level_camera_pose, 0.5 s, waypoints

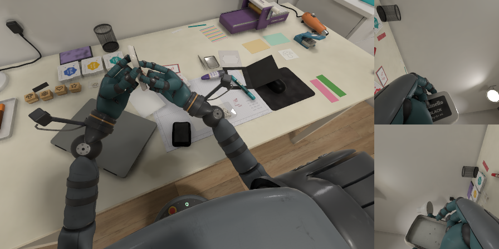R -109 266 307, -81 -56 -18, -33 17 93, 39, tips 15 10 125, 15 83 126, 6 45 63, -10 43 56, -22 41 51. L -127 244 304, 76 -53 37, 32 -18 -93, 41, tips 15 -9 124, 15 -86 125, 6 -43 74, -10 -40 66, -22 -39 60. Camera 498, 0 87 50, 100 0 0
R473567327419444482467517593039t500500500i500500500m500500500r500500500l500500500 L468561326576447537532482407041t500500500i500500500m500500500r500500500l500500500

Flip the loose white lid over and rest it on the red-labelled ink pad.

R473567327419445481467517593024t501515499i501486499l501499501 L468561326577448537533483407023t501484499i502517499m500500495r500500495l501499496
